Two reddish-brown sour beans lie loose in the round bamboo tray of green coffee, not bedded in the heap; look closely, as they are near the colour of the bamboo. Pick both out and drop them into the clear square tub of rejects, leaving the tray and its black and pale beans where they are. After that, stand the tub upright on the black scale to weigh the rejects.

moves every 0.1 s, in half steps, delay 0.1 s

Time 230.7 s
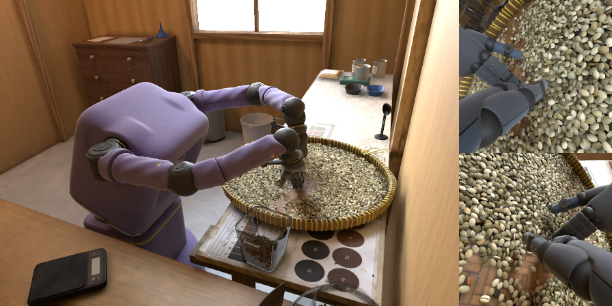C529 R537656466517592465526530592023t562575574i526613600m507613600e457624441 L545655503530592524516470594023t563425573i526387600m507387600e515616583

R498498504502500498500 L496500502498500500500
hold
R498500502502500500500 L498498502498500500500
L498498502
hold
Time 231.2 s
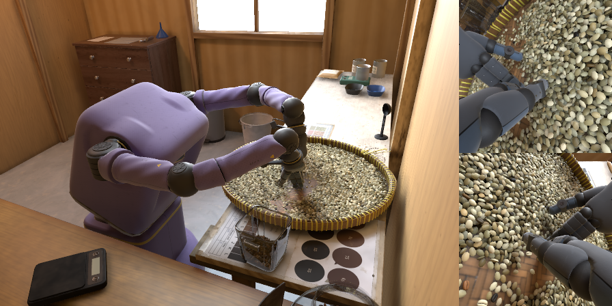C529 R537656466517592466526529592023t562575574i526613600m507613600e457624441 L545655503530592523516471594023t563425573i526387600m507387600e515617584

hold
hold
hold
hold
R496496502498500500500 L496496502i500500501
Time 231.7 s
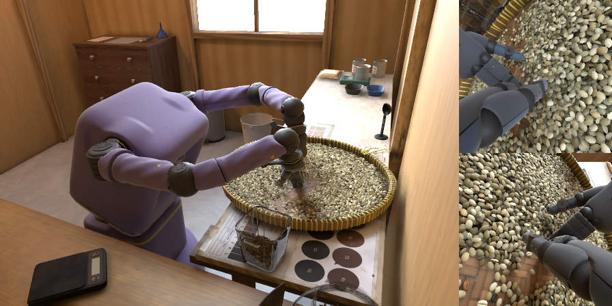C529 R537656466517593466526529592023t562575574i526613600m507613600e457624441 L545655503530592523516471594023t563425573i526387600m507387600e515617584

hold
R498498500500500500500
R498498500 L498498500
R498498502502500498500 L498500500498500500500
Li500500499
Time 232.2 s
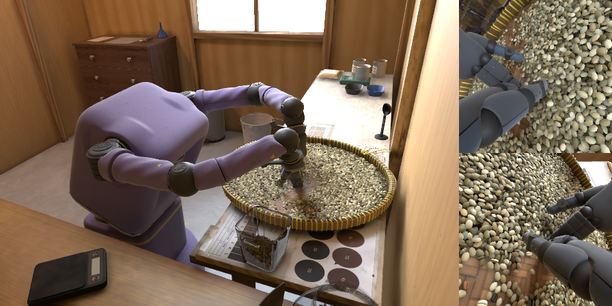C529 R537656466517593466526529592023t562575574i526613600m507613600e457624442 L545655503530592523516471594023t563425573i526387600m507387600e515617584

R496500502502500500500 L498500502498500502500
R496500502504500500500i500501499 L498500502496500502500
R496500500506500499500 L498500502494500501500
R496502498508500497500 L498500504492500501500
R496502498510500497500 L498502504490500501500i500499499
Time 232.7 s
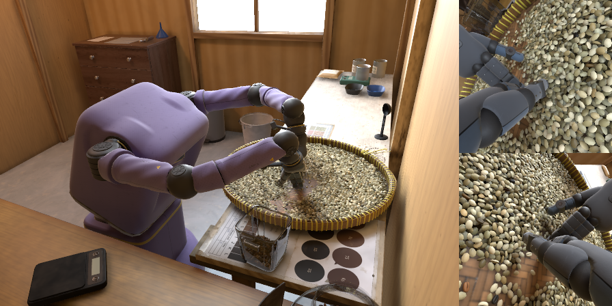C529 R537657466518594470526524593022t562575574i526613600m507613600e457625440 L545656503529594519516476596022t563425573i526387600m507387600e515618586

R496502500512500497500 L498502504488500503500
R496502498512500497500 L498502504486500503500
R496504498514500497500 L498504504486500503500
R498504498514500495500e497512494 L498504504486500503500i500498499
R498504498514500495500 L498506504486500505500
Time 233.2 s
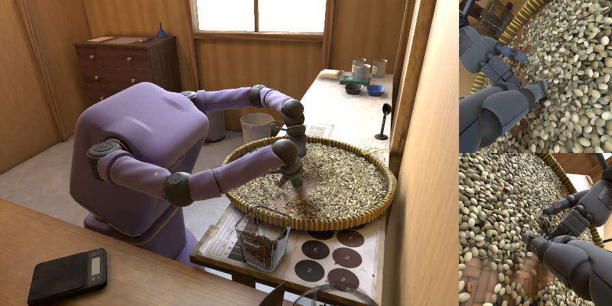C529 R537659466521596482527512596022t562575574i526613600m507613600e455629437 L545657504527596507517488598022t563425573i526387600m507387600e517622592

R496504498514500497500 L498506504486500505500i500499499
R496508500514500497500 L500506504484500502500i500501500
R496506500514500495500 L500506504484500502500
R496506498516500496500 L498506504486500503500
R496506498516500498500 L498506504486500503500e501516516
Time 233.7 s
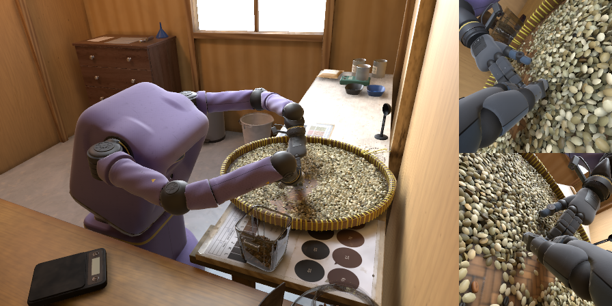C529 R537661466524597496527497596023t562575574i526613600m507613600e452633434 L545660504523597493517503598022t563425573i526387600m507387600e517627599

R496506500514500497500 L498504502486500503500
R498504502512500497500 L498504502486498503500
R498504502510500497500 L498504502490500503500
R498500500508500497500 L498502502494500501500
R496498500 L498500502496500502500
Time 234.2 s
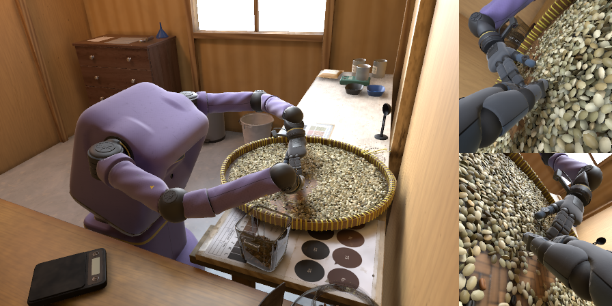C529 R537663466527596508527485595023t562575574i526613600m507613600e451638432 L545662504521596482517515597022t563425573i526387600m507387600e517631604

hold
hold
hold
hold
hold
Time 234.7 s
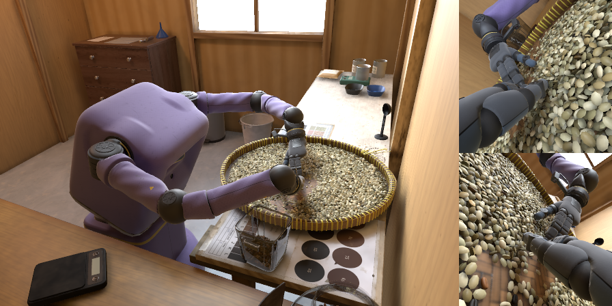C529 R537663466527596509526483595023t562575574i526613600m507613600e450639432 L545662504520596480516516597022t563425573i526387600m507387600e517632605

R495494506494500501500 L497492506506500499500
R493488507488500503500 L497488510512500497500
R493484505482500504500 L495484508519500494500
R496482502475500506500 L498482504525500494500
R498480502471500505500 L498478500529500495500
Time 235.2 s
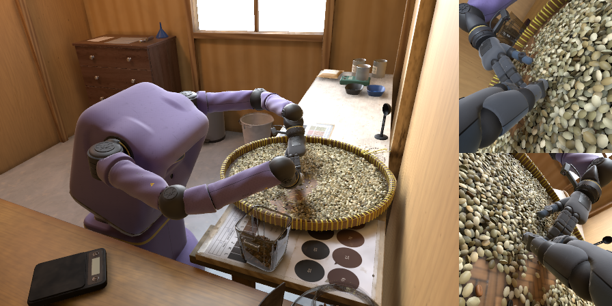C529 R536661466524597498527495596023t562575574i526613600m507613600e451636433 L545660506523597491517505598022t563425573i526387600m507387600e517629603

R498478504469500507500 L496480498531500493500
R499478508469500507500 L496480496531500493500
R499480510469500505500e521462532 L496480496529500493500
R499484510471500505500e519466532 L495482493527500492500
R499486510475500506500 L495486493525500494500
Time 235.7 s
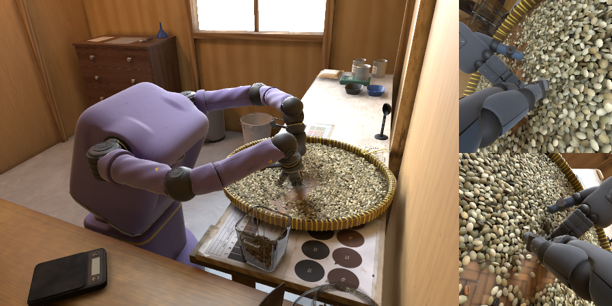C529 R537656467519594470526524593023t562575574i526613600m507613600e455626439 L545655506529594518516476596022t563425573i526387600m507387600e516619591

R499492508484500504500 L497490494516500496500
R498494504492500501500 L498494496508500497500
R498498502500500500500 L498498500502500500500
R498502500504500498500 L498502502498500502500
L498502504496500502500
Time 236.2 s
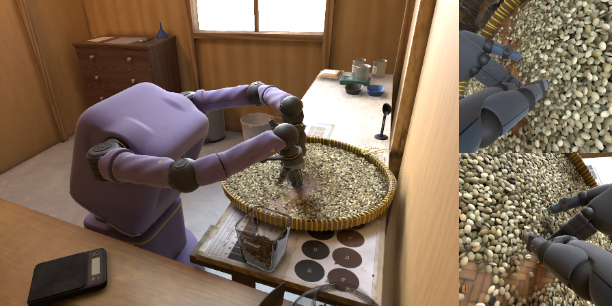C529 R537655468516591461525534591023t562575574i526613600m507613600e458622443 L544654505531591528515466593022t563425573i526387600m507387600e514616583

L498498502498500500500
hold
hold
hold
hold
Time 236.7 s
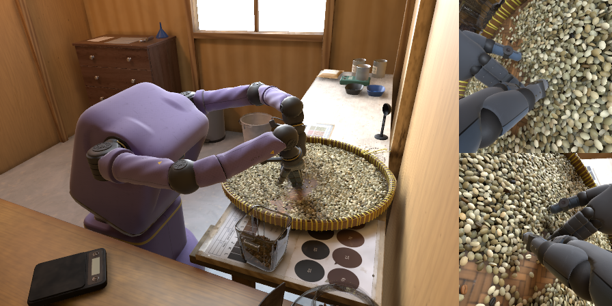C529 R537655468517591462526533591023t562575574i526613600m507613600e458622442 L544654505531591527515467593022t563425573i526387600m507387600e515616584

hold
Ri500499500
Ri500499500
Ri500500501
Ri500500501
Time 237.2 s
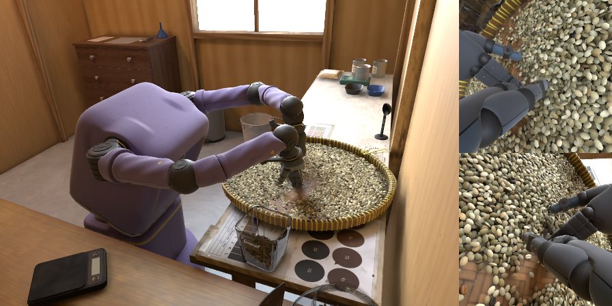C529 R537655468517591462526533591023t562575574i526613600m507613600e458622442 L544654505531591527515467593022t563425573i526387600m507387600e515616584

R496498502502500500500i500500501 L496498502498500500500
R496500502504500500500i500500499 L496500502496500500500
R496500502504500498500i500500499 L498500500496500502500e500502500
R498500502 L498500500496500502500
R498500502502500500500 L498500500
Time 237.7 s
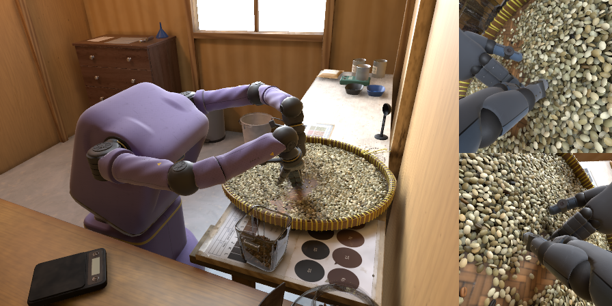C529 R537656468517592465526530592023t562575574i526613600m507613600e457623442 L544654505530592525516470594022t563425573i526387600m507387600e515616585

R498500502504500500500 L498500500496500500500i500499500
R498500502504500498500
L498500500498500502500
R496500502502500498500 L496500500496500502500
R498500502504500498500
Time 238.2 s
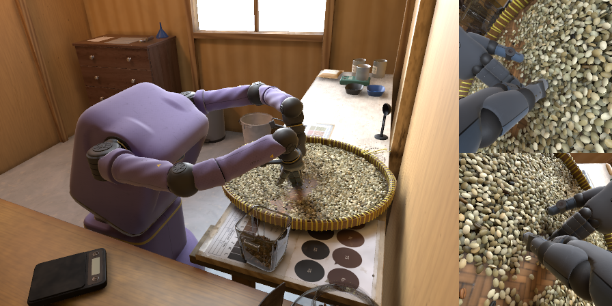C529 R537656468518593467526528593022t562575574i526612600m507612600e457624441 L544655504529593522516473595021t563425573i526388601m507388601e515617586

R498500502506500499500 L498500502496500500500i500498498
R498500500506500499500i500502498 L498502502494500501500i500497498
R496500500508500499500 L498502502492500501500
R496500500510500497500i500503498 L498502504490500503500i500497498
R496502498512500497500 L498502504488500503500
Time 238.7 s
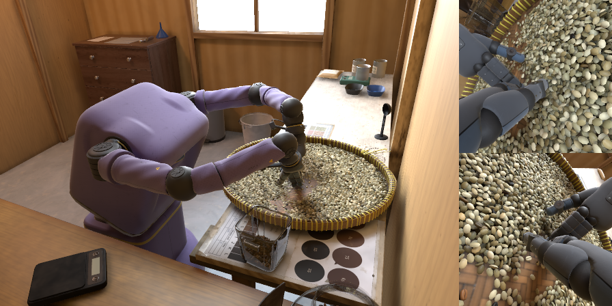C529 R537657468519595474526521594021t562575574i526612601m507612601e456626439 L544656505529594516516478596021t563425573i526388601m507388601e516618589

R496504498512500497500 L498502504486500503500i500496497
R496504498514500497500i500503498 L498504502486500503500
R496504500514500495500 L500506502486500503500
R498504498514500495500i500504497 L500504502484500502500
R498506500516500498500 L498504502484500504500i500495497
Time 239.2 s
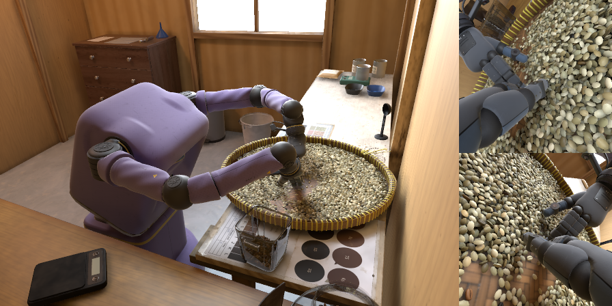C529 R537659467522596486527508596022t562575574i526612601m507612601e454630436 L545658505526596504517492598022t563425573i526388600m507388600e517623595

R496506500516500498500 L498506502484500504500
R496506500514500495500 L498506502484500502500i500495496
R496506500514500495500i500504497 L498504502484500502500
R496506498514500497500i500501499 L498506502486500503500i500499499
R498506500516500498500i500501499 L498506502486500505500
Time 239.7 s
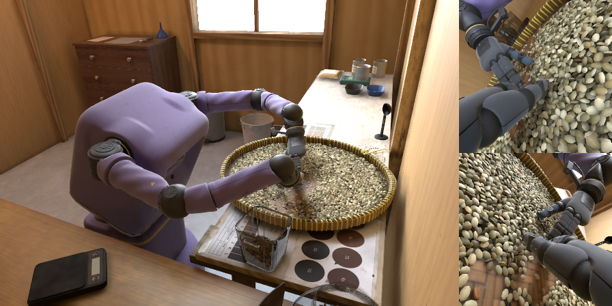C529 R536662467525597500526493596024t562575574i526614599m507614599e452636433 L544660505523597489517507598024t563425573i526386599m507386599e518629602

R498506500516500496500 L498506502484500504500
R498506500514502495500 L498506502486500503500
R496504500510500497500i500500499 L498504502488500501500i500500499
R496502502508500499500i500499500 L498502502490500501500i500501500e499510506
R498502502506500499500 L498502502494500501500
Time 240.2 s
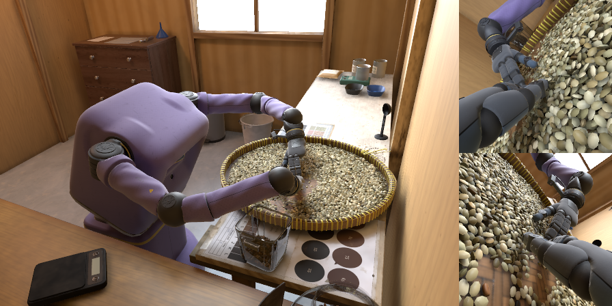C529 R537664467528595513526479594023t562575574i526614599m507614599e450641431 L544662505520595476516521596023t563425573i526386599m507386599e517635606

R498500502504500498500 L498500500496500502500
hold
hold
hold
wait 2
L496498498
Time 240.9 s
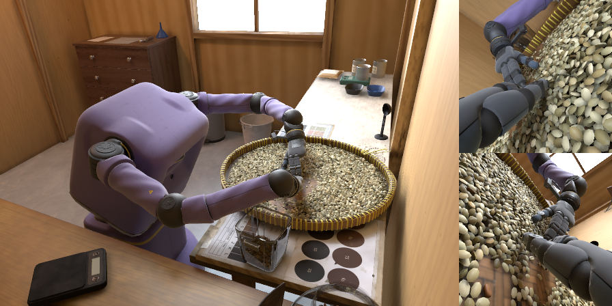C529 R537664468529595515526477594023t562575574i526614599m507614599e449642431 L545663505519595474516523596023t563425573i526387599m507387599e517635608

hold
L498498500
hold
hold
hold
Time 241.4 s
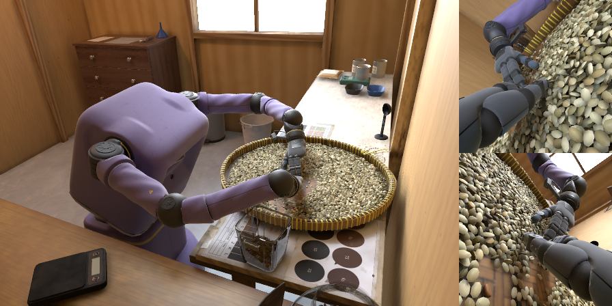C529 R537664467529595515526477594023t562575574i526614599m507614599e449642431 L544663505519595474516523596023t563425573i526387599m507387599e517635607

hold
hold
hold
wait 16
R496496496498500502500e504490504 L498494502502500498500
R497494494496500502500 L500490504506500499500
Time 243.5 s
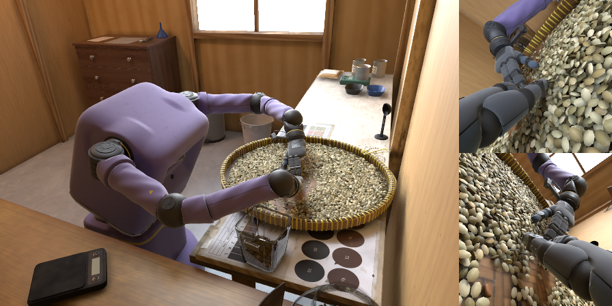C529 R537664467529595515526477594023t562575574i526614599m507614599e449642431 L544663505519595474516523596023t563425573i526387599m507387599e517635607

R497484490490500501500 L501484508510500499500
R495480487488500503500 L503480512512500497500
R497476488486500503500 L503478514513500495500
R497478488484500502500 L505478514514500497500
R497478488486498503500 L505478514514500497500
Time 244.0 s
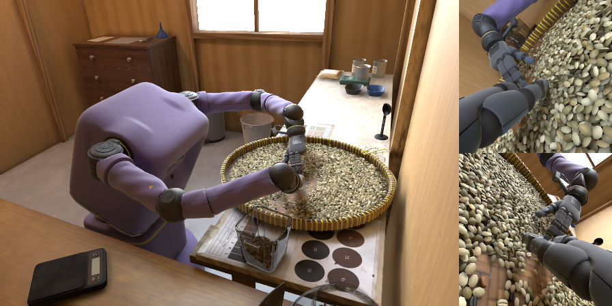C529 R537661464526596507526486595023t562575574i526614599m507614599e450637432 L545659507521596483517514598023t563425573i526387599m507387599e517631606

R497480490488498503500 L503478512512500497500
R497484492490500503500 L501484508510500497500
R497488494494500501500 L499488506508500499500
R498494498496500500500
hold
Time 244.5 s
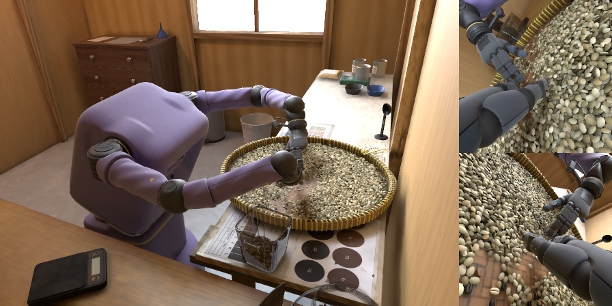C529 R536656461524597497526497597023t562575574i526614599m507614599e452631433 L547655511523597493517503599023t563425573i526387599m507387599e517626604

hold
hold
R498502504504500500500 L497502494
R497508506506500499500 L495506486498500500500
R499516508508500499500 L496512478496500500500
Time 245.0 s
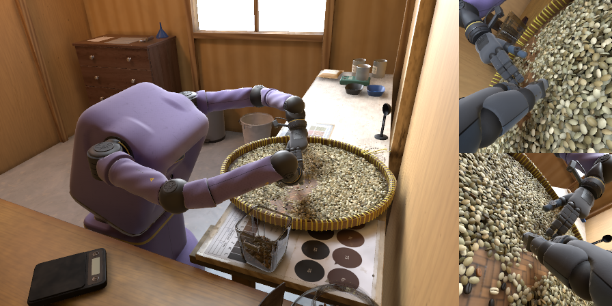C529 R537657461524597498526496597023t562575574i526614599m507614599e452632433 L546656509523597493517503599023t563425573i526387599m507387599e517626604

R499518508508500499500 L494514473496500500500
R499518508508500499500 L494516475496500500500
R497514506506500499500 L494512483
R498508504 L495508491
R498506502 L496504498
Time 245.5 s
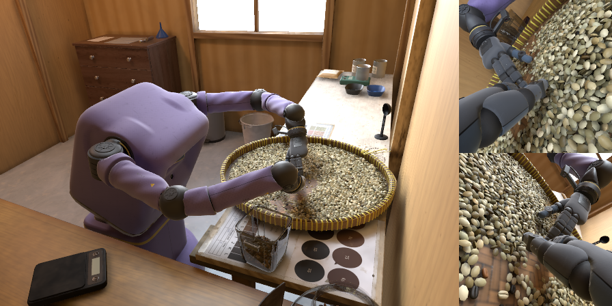C529 R537662463525597504526489596023t562575574i526614599m507614599e451636433 L546660503523597491517506598023t563425573i526387599m507387599e518629600

R498504502 L500502500502500500500
hold
R498498500 L498496500502500498500
R500498498 L500496500504500498500
R502496496 L502496500
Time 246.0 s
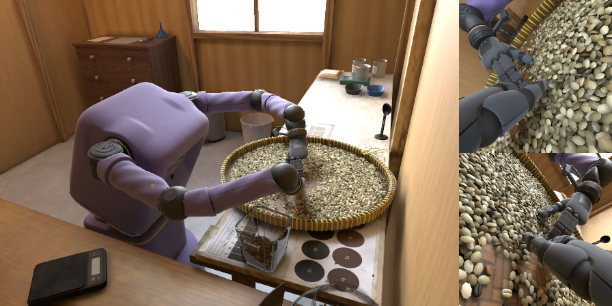C529 R537663463525597504526489596023t562575574i526614599m507614599e451637433 L546661503523597492517504598023t563425573i526387599m507387599e518629599

R502496496 L502496500502500500500
R500496498498500500500 L502496500502500498500
R500496498496500500500 L502494500504500498500
R498492498494500501500 L502494500504500498500i500500501
R496490500490502501500 L502494500504500498500
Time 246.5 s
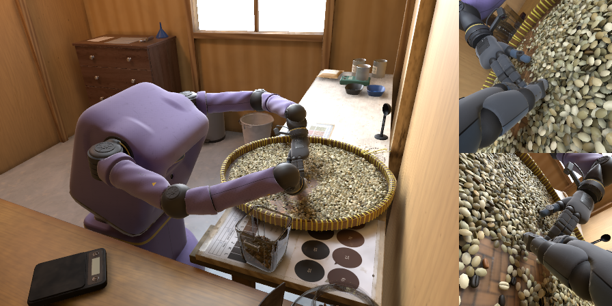C529 R539663462525597502526491596023t562575574i526614599m507614599e452636434 L547660503524597495517501599023t563425573i526387599m507387599e517628597

R496486502484502502500 L500494502506500499500
R496484502480500504500 L498492500510500499500
R498482504477500506500 L496490498512500497500i500501500
R498482504475500506500e516466524 L496488498514500495500e497478470
R497482506475500506500 L496486498516500496500
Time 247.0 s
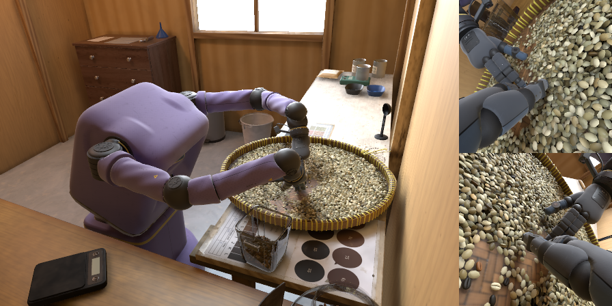C529 R538660462521597485526509596023t562575574i526614599m507614599e454631436 L547659503526597503517492598023t563425573i526386600m507386600e517625593

R497482508478500504500 L494486497518500496500
R499486510480500504500 L496488496518500496500
R499488508484500502500 L496486496518500496500
R499492506490500501500 L494488497516500496500
R497496506496500502500 L494490497512500497500
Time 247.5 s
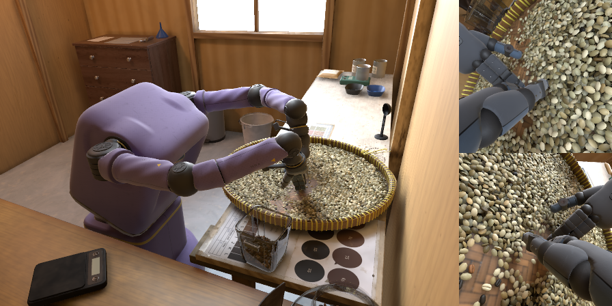C529 R539656463518593467526528592023t562575574i526614599m507614599e457624441 L547656502529594520517475595023t563425573i526387600m507387600e515619585

R497498506 L496492498510500497500
R499496506 L498494498
R499496506 L498496500502500498500
R499498506
R500498504498500500500
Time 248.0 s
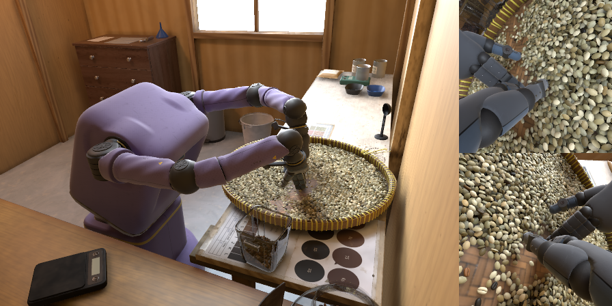C529 R539656464517592466525529592023t562575574i526614599m507614599e458623443 L547654502531592525516469594023t563425573i526387600m507387600e514616580

R498496504
R496496500498500500500
R494496495498500500500
R495496493498500500500
R494496495498500500500
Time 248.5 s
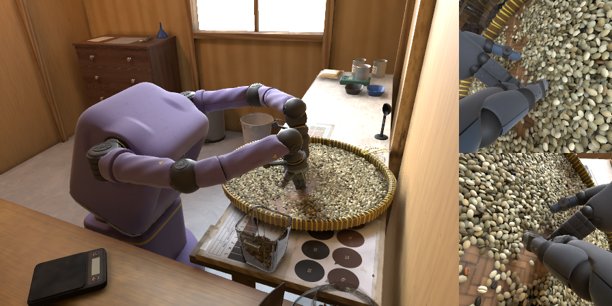C529 R539656464517592464525531592023t562575574i526614599m507614599e458623443 L547654501531592525516469594023t563425573i526387600m507387600e514616580

R496496498
hold
hold
hold
hold
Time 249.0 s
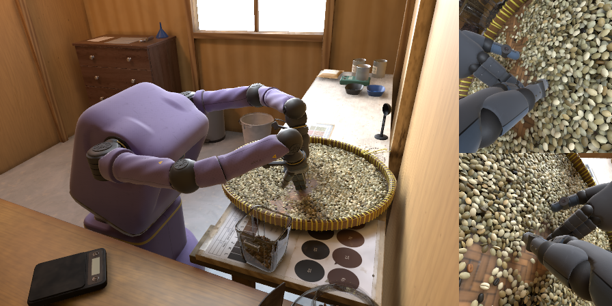C529 R539656463517592464525532591023t562575574i526614599m507614599e458623443 L547654502531592525516469594023t563425573i526387600m507387600e514616580

Li500499500
L498498504
hold
hold
Li500501500
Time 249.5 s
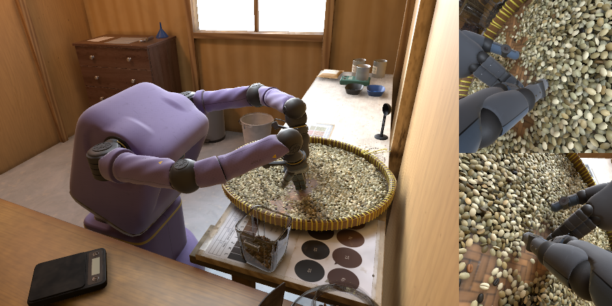C529 R539656463517592464525532591023t562575574i526614599m507614599e458623443 L547654502531592525516469594023t563425573i526386600m507386600e514616581

hold
hold
hold
hold
hold
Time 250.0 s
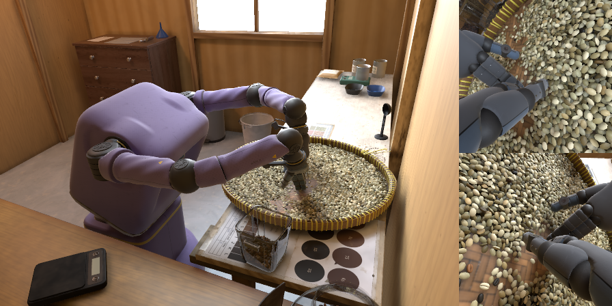C529 R539656463517592464525531591023t562575574i526614599m507614599e458623443 L547654502531592525516469594023t563425573i526386600m507386600e514616581

hold
hold
hold
hold
hold
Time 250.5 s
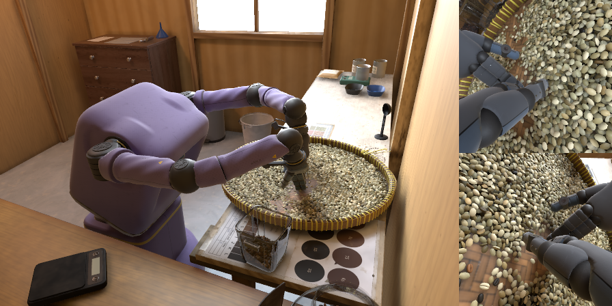C529 R539656463517592464525531591023t562575574i526614599m507614599e458623443 L547654502531592525516469594023t563425573i526386600m507386600e514616581

hold
hold
R498498504
R497498506502500500500 L500498502498500502500i500501501
R497500508504500500500
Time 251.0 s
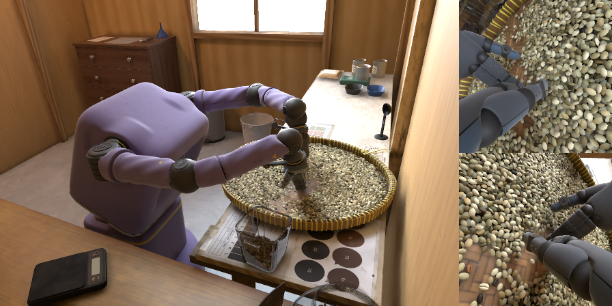C529 R539656463517592464525531592023t562575574i526614599m507614599e458623443 L546654502531592525516469594023t563425573i526387600m507387600e514616581

R497500506504500498500 L500500502498500500500
R498500504 L498500502496500500500
R498498504
R498498504502500500500
L498498502
